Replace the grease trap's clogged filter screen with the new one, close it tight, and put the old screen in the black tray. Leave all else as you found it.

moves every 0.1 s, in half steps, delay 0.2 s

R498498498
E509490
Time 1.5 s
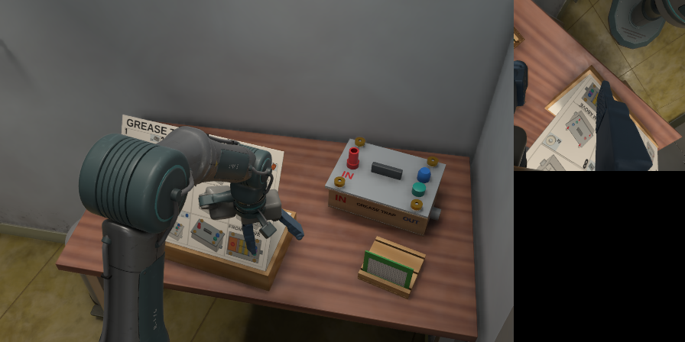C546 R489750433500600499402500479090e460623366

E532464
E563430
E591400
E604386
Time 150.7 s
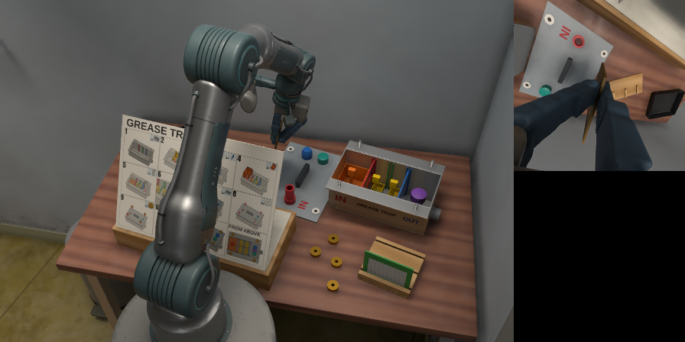C546 R496756526479598503404478519002e478638452

R386510543504494511500
R386508544504492511500
R385510542502492512500
R385510544502492512500
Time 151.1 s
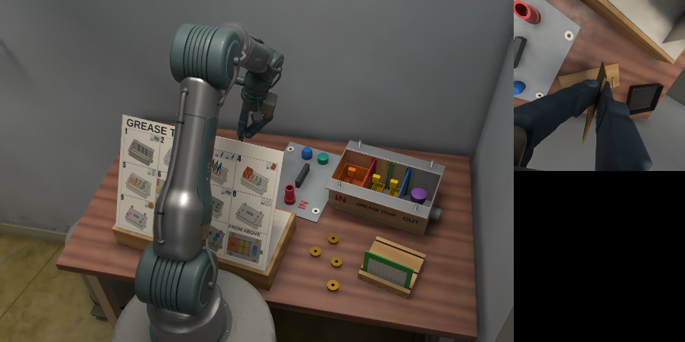C546 R470758536470595504406470513002e471640458

R384510543503494512500
R386508543503494512500
R386508542503494512500
R385508544503494512500
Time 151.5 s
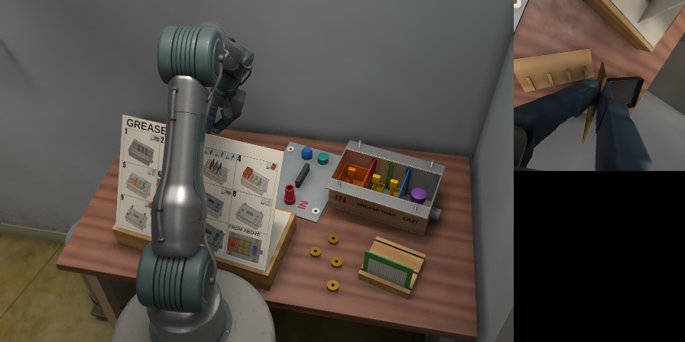C546 R450761543464593503407464509002e463645465

R385510543501494512500
R387512543501492512500
R388514542503490512500
R391524540502488510500
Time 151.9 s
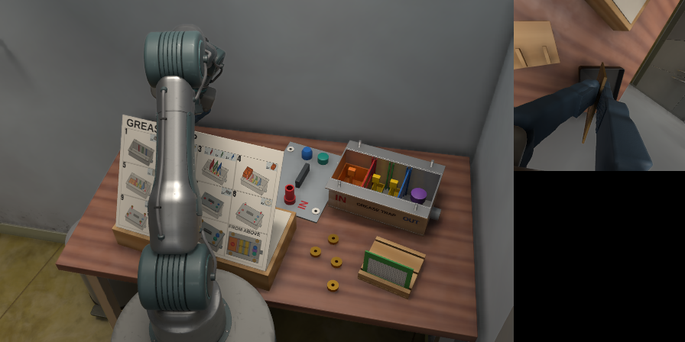C546 R427763552457590501410457505002e454653472

R403534536502486510500
R432542526502486508500
R464542513502486506500
R488526503
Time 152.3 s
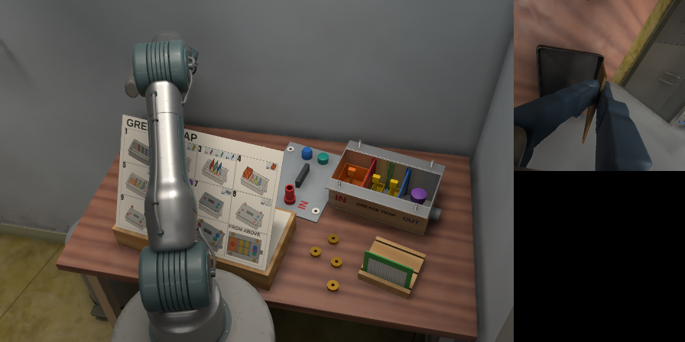C546 R406769560452587497413452496002e446665481

hold
R500496498500500500500
hold
hold
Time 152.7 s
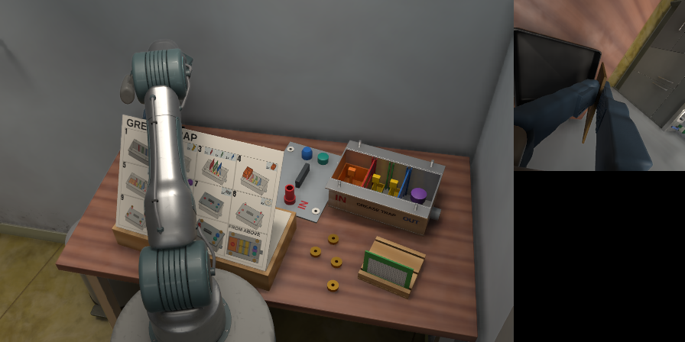C546 R403774561450587495414450492002e445668483

R509508493
R516520485500498500500
R513528487
R505532492
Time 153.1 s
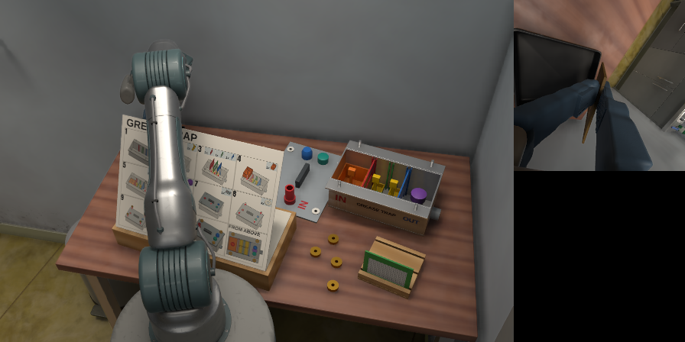C546 R404775560450587495414450491002e446668483

R500532498
R500528498502500500510
R502518498502500500506
R504510498500500500511
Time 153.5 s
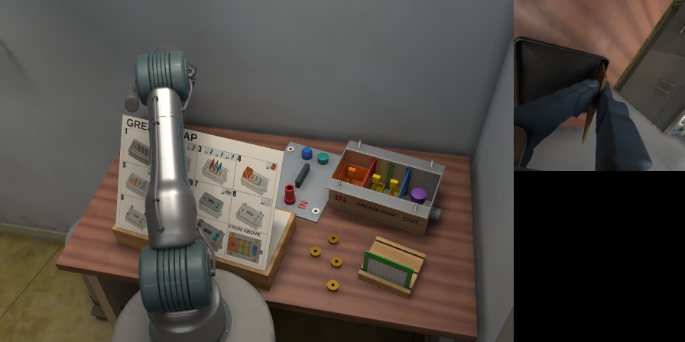C546 R405782559450587494414450491002e446672485

R506506499
R506508499500500500507
R506510499
R506512499500500500505
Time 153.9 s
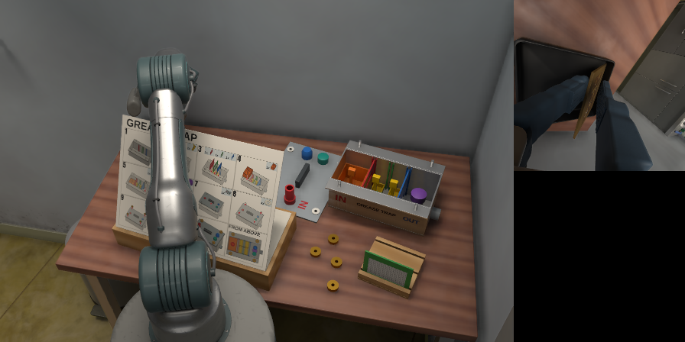C546 R406785560450587494414450491022e446673486

R506512499
R506514497500500500504
R506516497
R504516498502500500505
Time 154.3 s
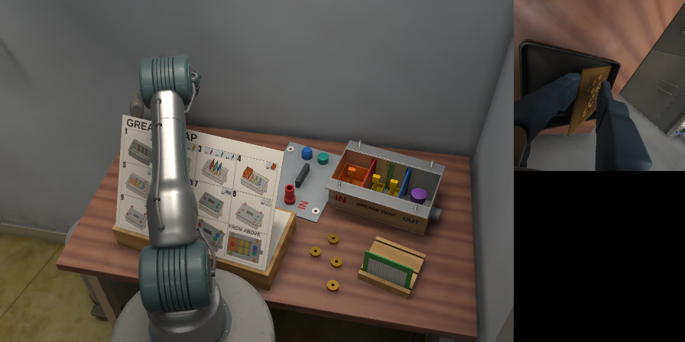C546 R408788560450587494414450491031e447675487

R502516498
R504516498
R514508500
R522496500
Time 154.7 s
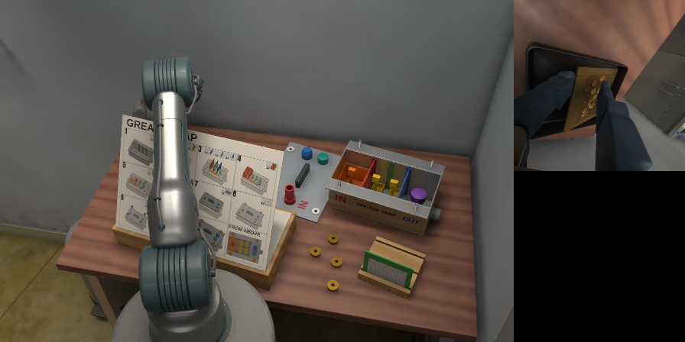C546 R409792560450586494414450490036e448677488

hold
R508494497
R500498498
hold
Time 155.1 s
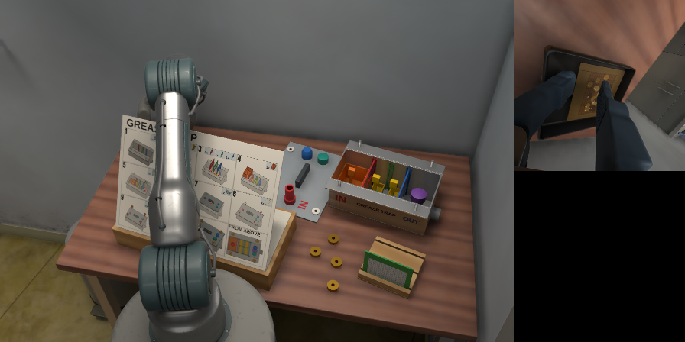C546 R412792560450586495414450490036e449677488

hold
R508476497
R516454498
R522436500
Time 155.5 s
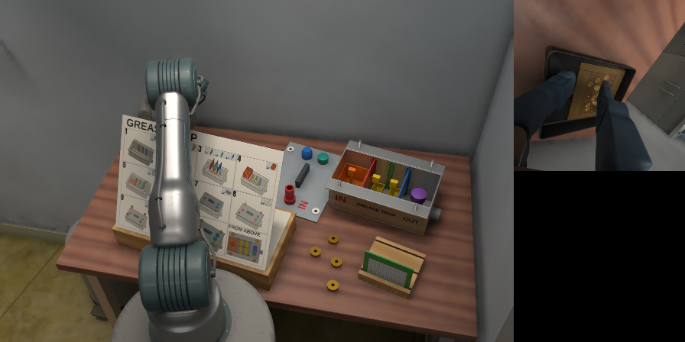C546 R412791560450586494414450490036e450677487

R522434498500498498500
R521426492500492498500
R522416482498486498490
R536412468501484496500
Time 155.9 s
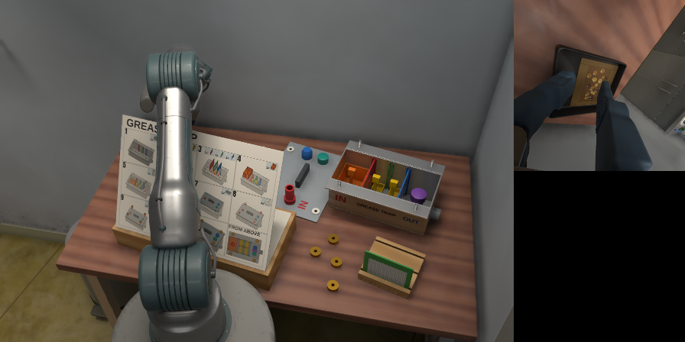C546 R417776560451587493414450487036e452669484

R556416454501484494500
R572428440501484494500
R582442434500486492500
R585454430500490492500
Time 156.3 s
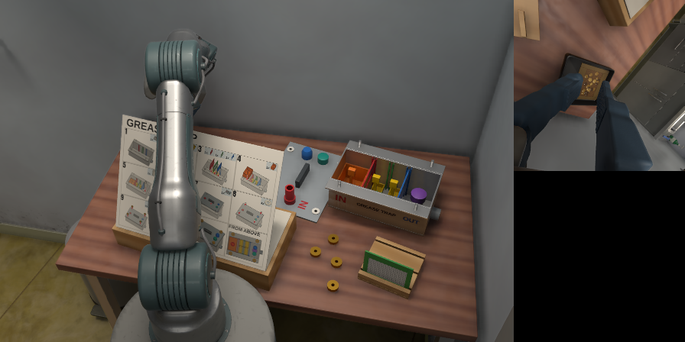C546 R427762552455588490414453479026e456657475

R587460428500492492500
R589464427501492490500
R588466428501492490500
R589466429501492490500
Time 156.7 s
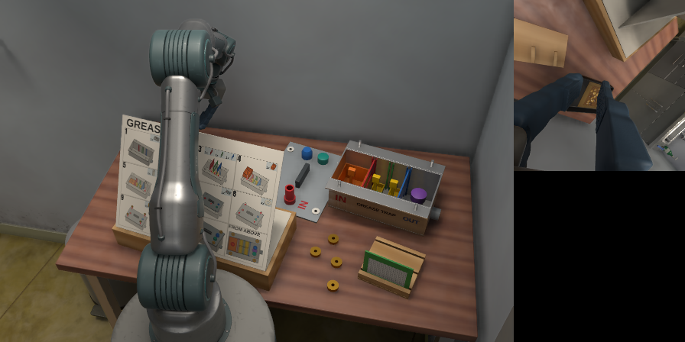C546 R445753538460591488413458473026e462645464

R588464428501492492500
R589464429503492491500
R589466427503492491500
R588466428502492490500
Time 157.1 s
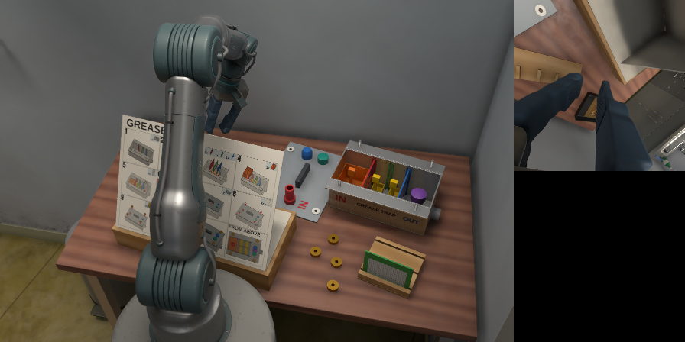C546 R463746525466593488413464468026e468636452

R588466426502492490500
R589468428502492490500
R589470426502492490500
R589474425501490492500
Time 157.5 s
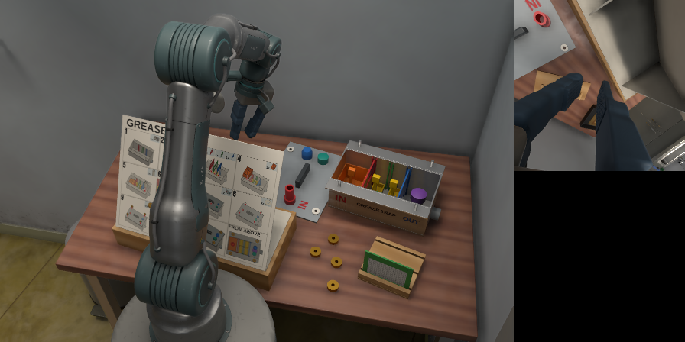C546 R481740511472595489412470462026e471629440

R590478424502490490500
R591482423502490490500
R589484423503490490500
R589488422503488490500
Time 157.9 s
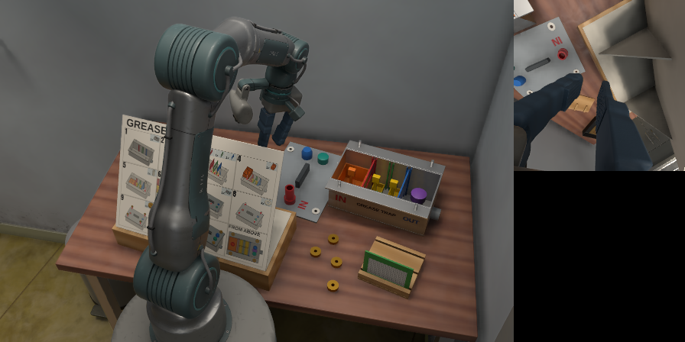C546 R502735494479597490414476455026e474625430

R589494421503488490500
R589496422503488490500
R589502420503488490500
R588506420503488490500
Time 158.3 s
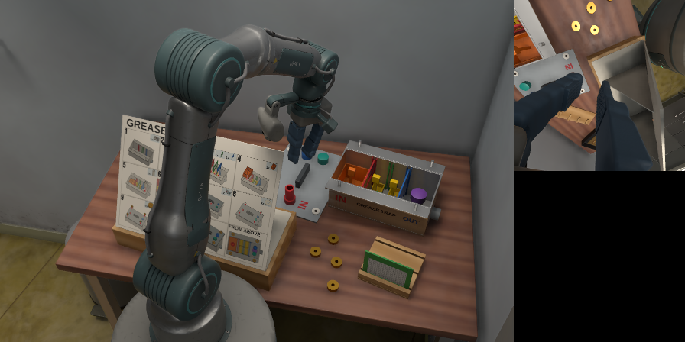C546 R517734481484598491416482449026e476623421

R587510420504488490500
R588516419504488491500
R588520420504486491500
R585526421503486492500
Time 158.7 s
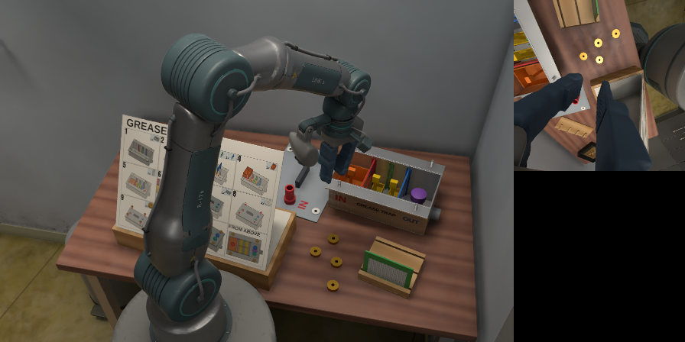C546 R535736465490599493420488441026e480622416

R584530421503486492500
R583536423505486491500
R580542424505484491500
R575552428504480493500
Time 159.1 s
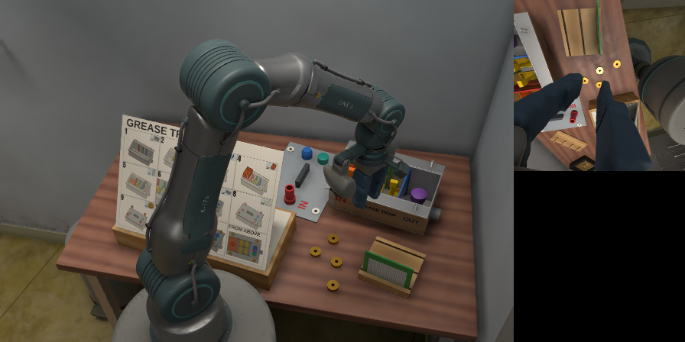C546 R552742450495600496426493433026e487624413

R572564433504476493500
R560578444504472493500
R545586457503470495500
R525576474502472496500
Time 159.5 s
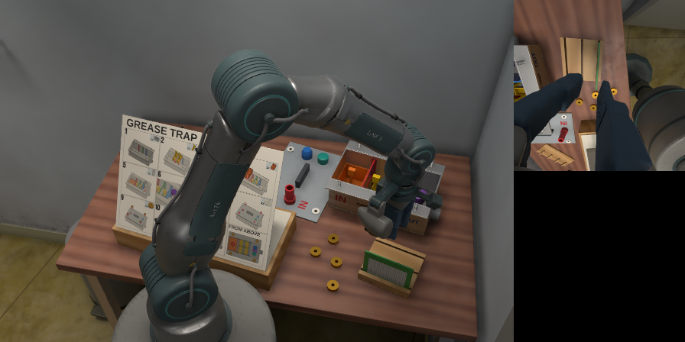C546 R566754437499600499437499422026e499628411

R511556487500478497500
R502528496499488498500
R499510498
hold
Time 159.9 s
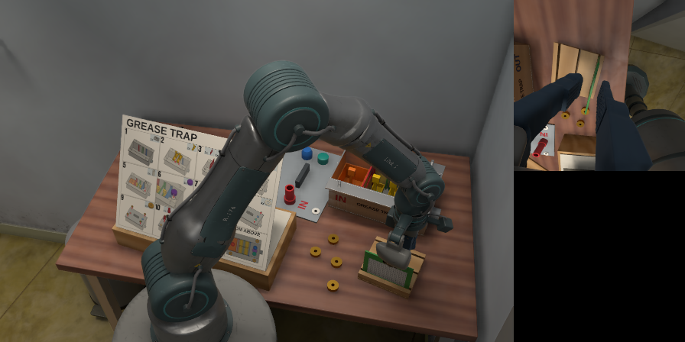C546 R570766433499600500450500413026e507633412

hold
hold
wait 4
R503520501502498499488
R506542503502496499500
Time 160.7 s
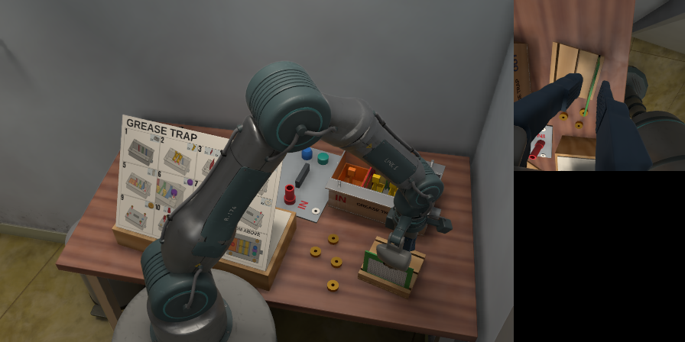C546 R570767434500600500450500413026e507633412

R505554501
R503548501
R497540499
R496536497
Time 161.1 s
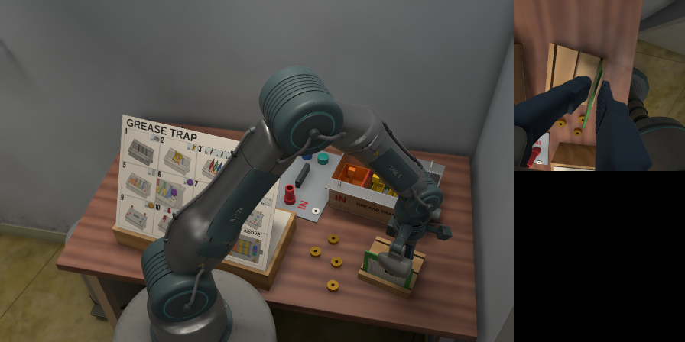C546 R571777434500600500452500412014e513638414

R501524502
R502512503
R502500503
R498498501
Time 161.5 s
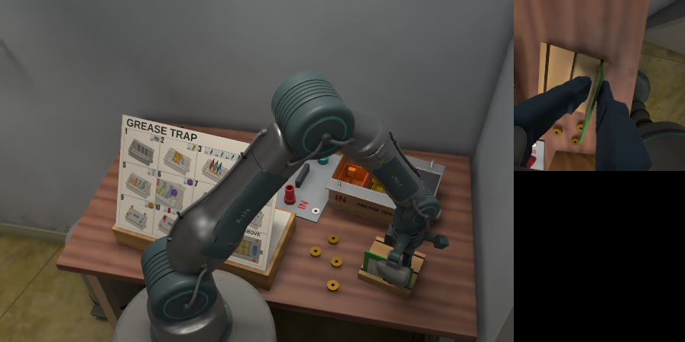C546 R572782435500600500452500412014e517641416

R497498499500500500486
hold
hold
hold
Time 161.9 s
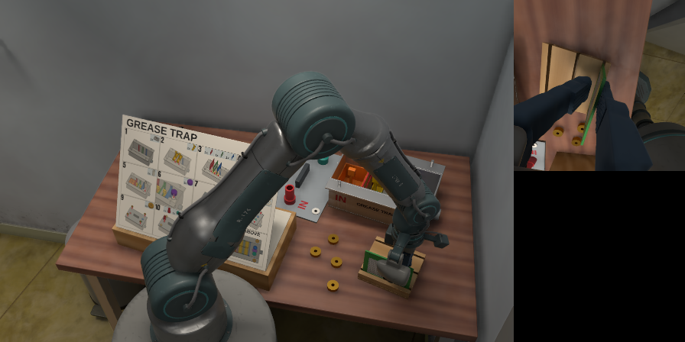C546 R572782435500600500452500412003e517641416

hold
hold
R499476498
R499454498
R499436498500506500500
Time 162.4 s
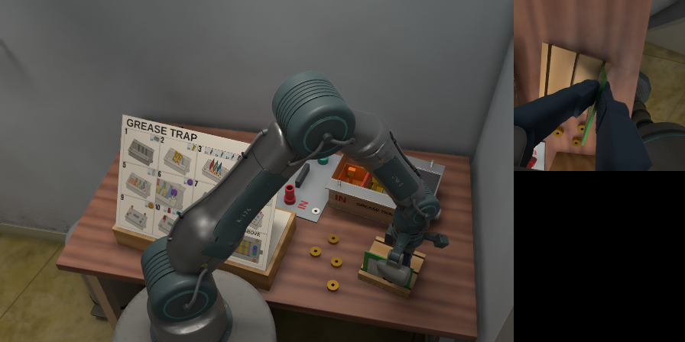C546 R572782435500600500452500412002e516641416

R496432500500516500500
R498418513500534500500
R497408530501552502500
R494418561502560503500
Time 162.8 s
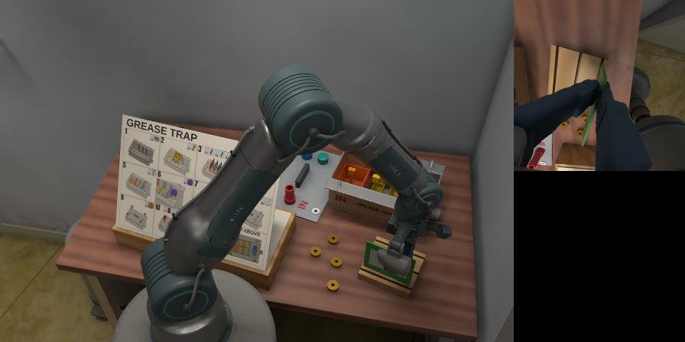C546 R572770435500600500445500416002e508634413

R494438589503558503500
R495456611503556503500
R495462615506556502500
R493466617506556501500
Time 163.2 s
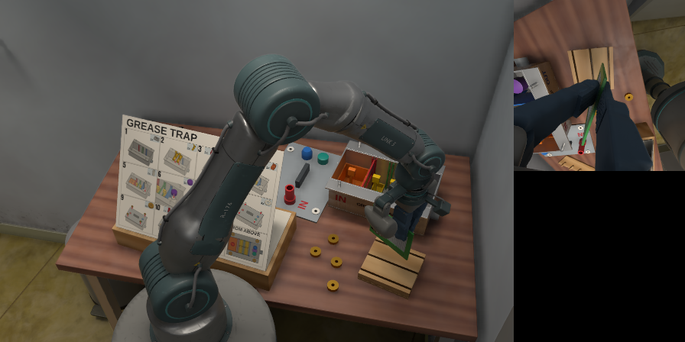C546 R571755449500600501417500444002e503632418

R493468616508556502500
R493468616506556502500
R495470614506558501500
R495476606506560501500
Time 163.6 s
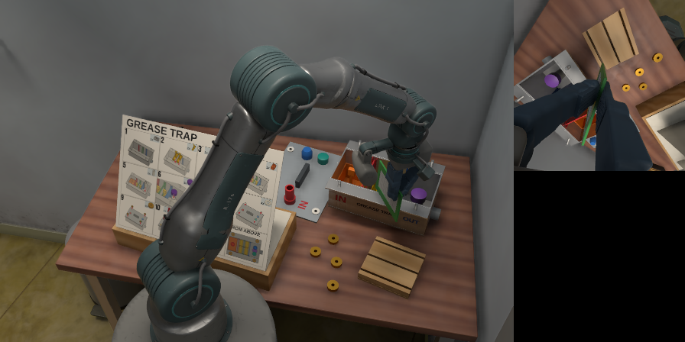C546 R570748474500600504402500481002e502635427

R497484592506562500500
R498496560506560500500
R497510529504556499500
R498526507502536499500
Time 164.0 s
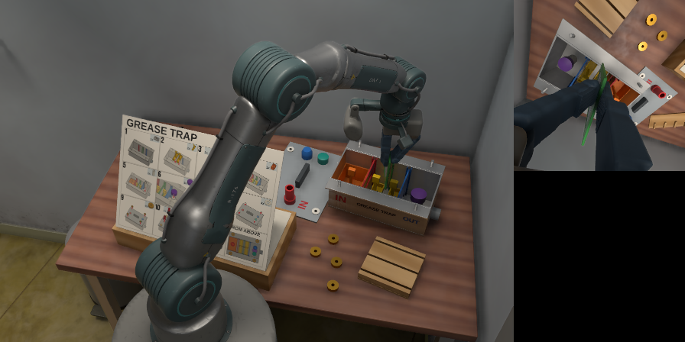C546 R569745494501600506403500523002e503639435

R498534501
R499526498
R498508496502500499500
R498496496
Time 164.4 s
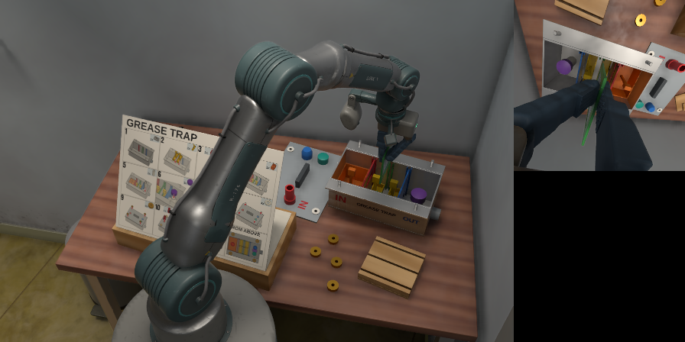C546 R569751497503600506410500543002e504641437

hold
hold
R499500498
R498504496
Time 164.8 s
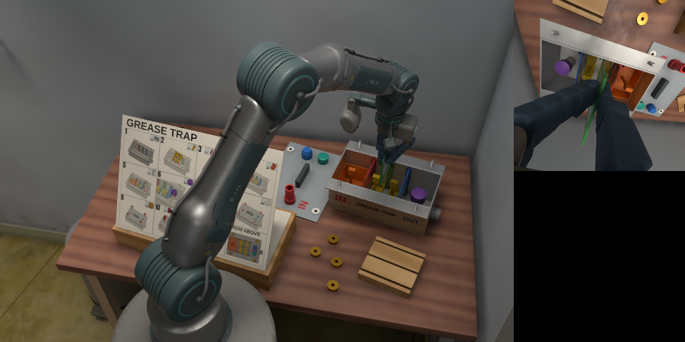C546 R569751497503600507410500543002e504640437

R498508496500498500500
R498508496
R498510496
R498510496
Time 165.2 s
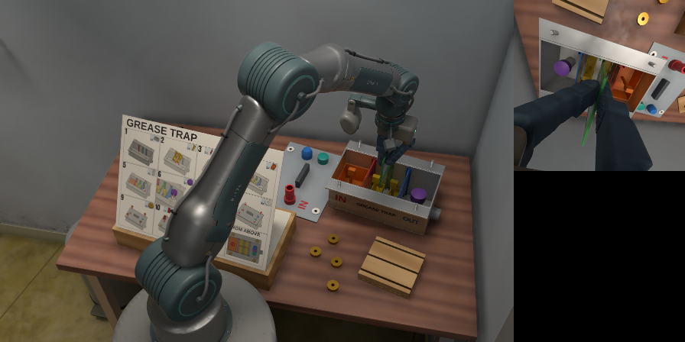C546 R569752497503600506409500542002e505641438

R497508495
R497502493
R496500491498500501500
R498498496495500503500
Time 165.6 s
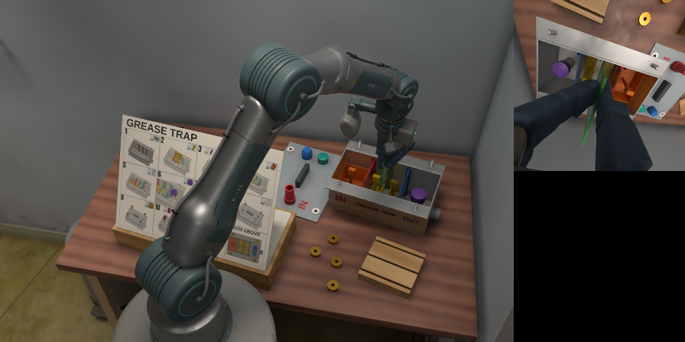C546 R569755496503600506409500542002e505641438

R501502502493500503500
R500504504491500504500
R499506503492500502500
R500508500
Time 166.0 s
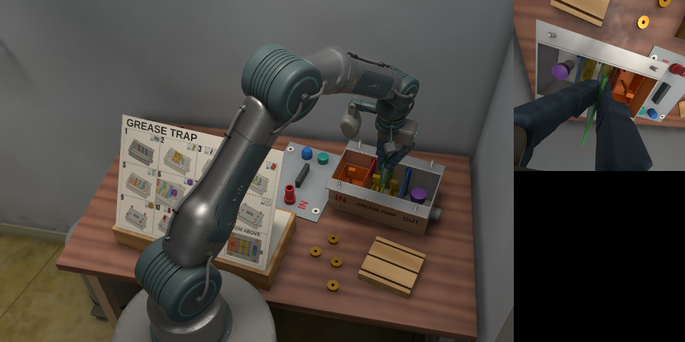C546 R570756497501600502409500542002e507644440

R500508500500500500500
R499508498
R498510496
R496510497
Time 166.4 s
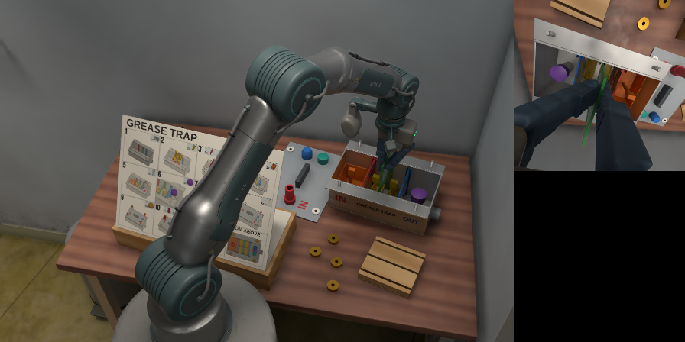C546 R570758497500600500410500543002e508645442

R497506499
R497502499
hold
hold
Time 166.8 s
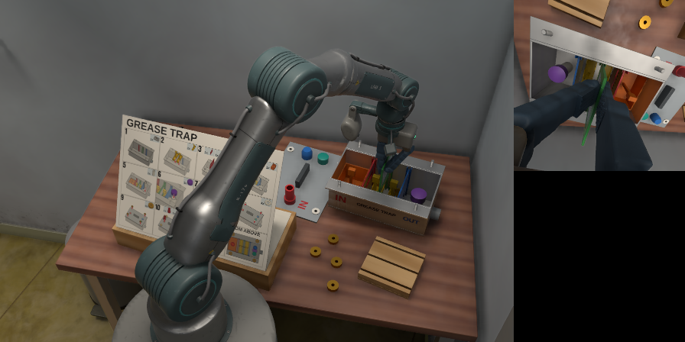C546 R570760497500600500410500543002e508646442

hold
hold
R498496496
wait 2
R496514497
R496532497
R496546497
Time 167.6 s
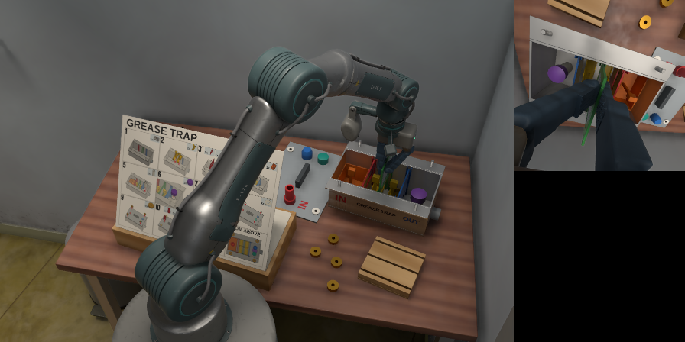C546 R570761497500600500410500543002e508646442

R499546498
R499546498
R499544498
R498544496
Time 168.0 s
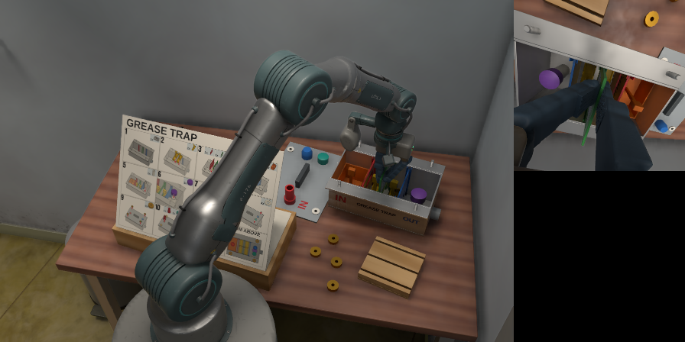C546 R570771497500600500410500543002e511651445

R496544497
R498534496
R499522498
R499512498
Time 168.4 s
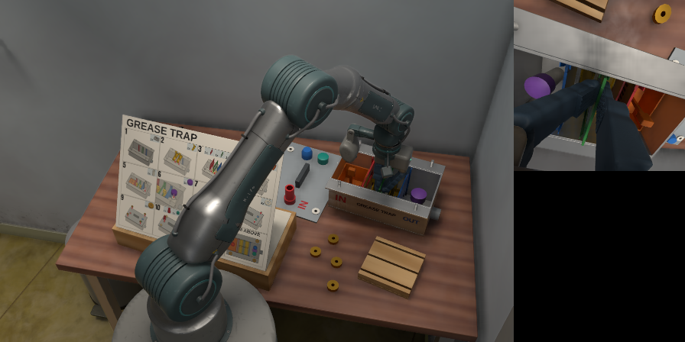C546 R570780497500600500410500543002e514655447

R497510499
hold
R497500499
hold
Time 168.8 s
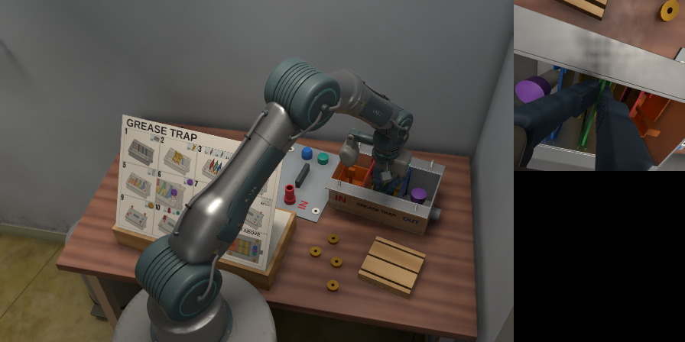C546 R570782497500600500410500543002e515656448

hold
R498500496500500500510
R498500496500500500508
hold
R499496498
R497490499
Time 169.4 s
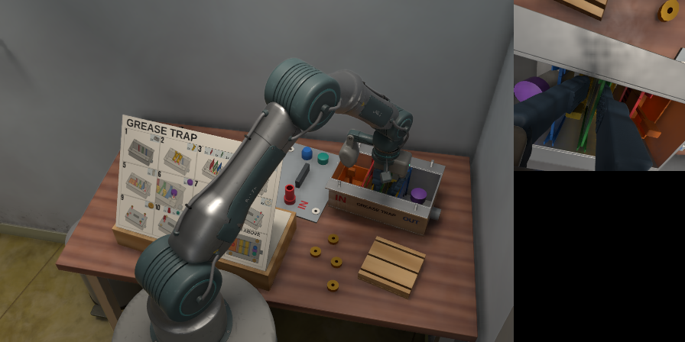C546 R570783497500600499410500543014e515656448

R494480501
R491462500
R493438499
R492422502
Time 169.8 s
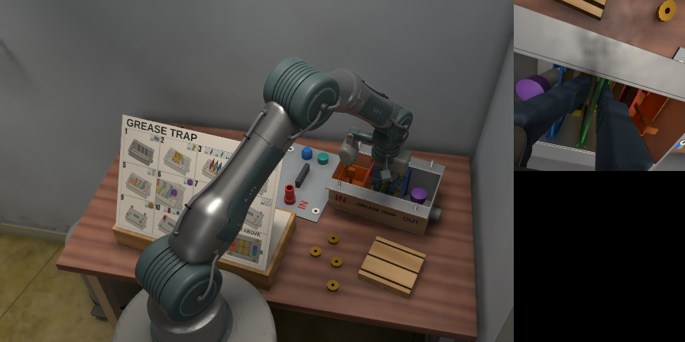C546 R569779497500600499410500543014e513654447

R486418507
R465436519500500500516
R439468535
R417496548
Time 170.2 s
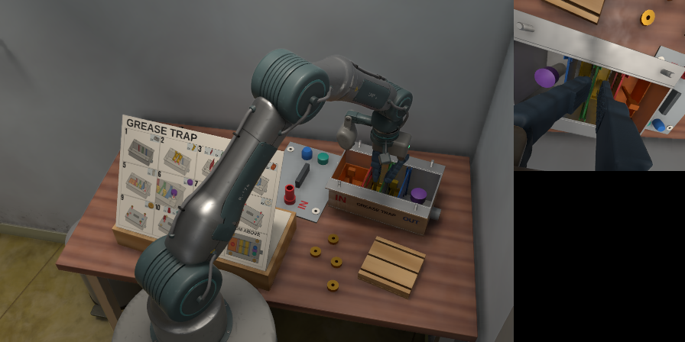C546 R564764500500600500410500543014e507647444

R409510556
R407514555
R409514555
R407516555
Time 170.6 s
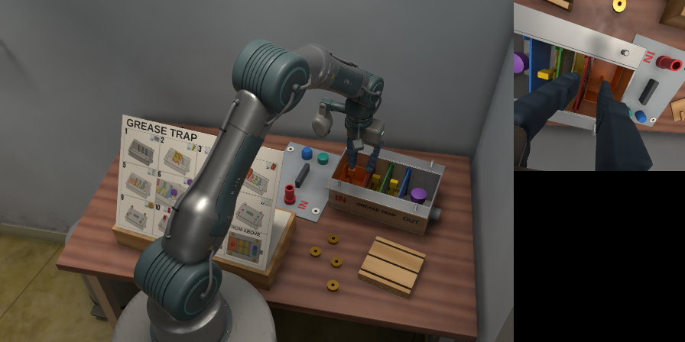C546 R546766512501600499410501543030e499646450

R407518555
R407520555
R409520555
R421534549
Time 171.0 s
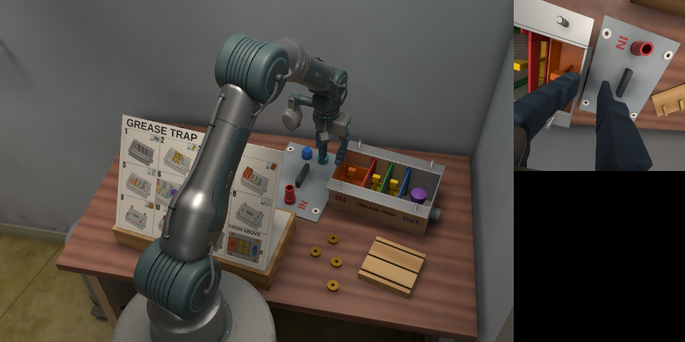C546 R530770522501600499410501543030e491647457

R440556537
R464568522
R482560509
R494536501
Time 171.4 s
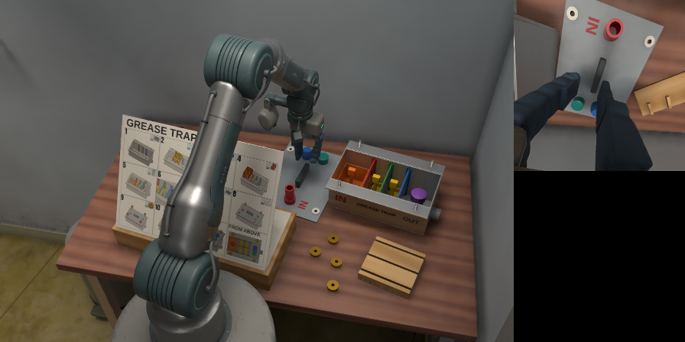C546 R517781530501600499410501543030e487653465

R496514497
hold
hold
hold
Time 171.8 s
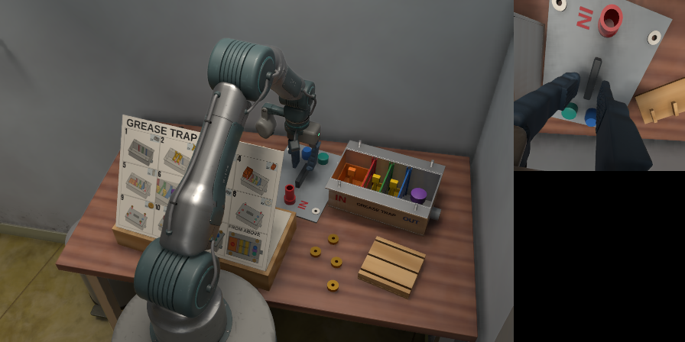C546 R517786530500600499410501543030e488655467

R502516499
R506532499503502501500
R505542497
R501538497
R498534496
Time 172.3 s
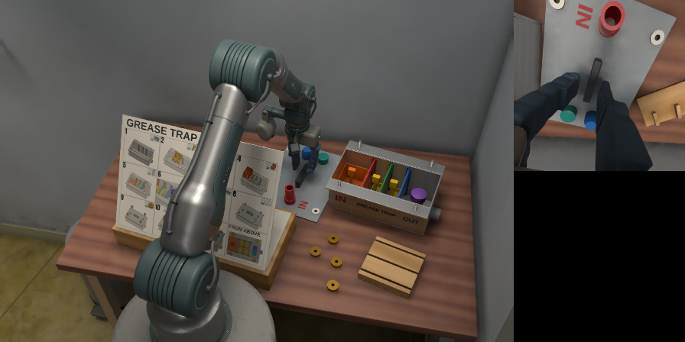C546 R518791531500600500410500543030e489658469

R499528498500500500490
R503518496
R505508496
R505500496
